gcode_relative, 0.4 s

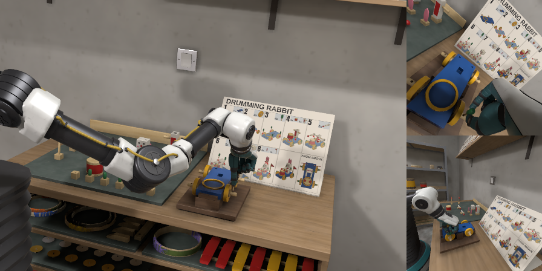R 516 -593 109, -5 -1 -100, 100 0 -5, 2, tips 15 34 124, 16 58 126, 6 44 72, -10 41 64, -22 39 57. Base. Camera -791 -831 690, 92 25 -32, 29 -95 9

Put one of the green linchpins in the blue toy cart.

G91 G1 X0.2 Y-0.9 Z-5.3 A-0.2 B-0.1 C-0.3 S0.2
